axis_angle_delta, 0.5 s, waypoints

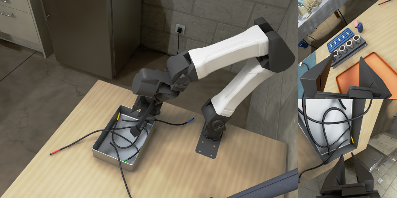R 312 -204 889, 54 -27 -79, 84 20 51, 24. L 290 314 904, 82 -17 -55, -50 -67 -55, 75. Camera 98 302 1545, 22 -65 -73, -92 -38 6

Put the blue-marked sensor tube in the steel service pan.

right position: -8.4 -7.4 0.3; rotation: 0.79 0.40 -0.46 13.8
left position: 0.0 0.0 0.0
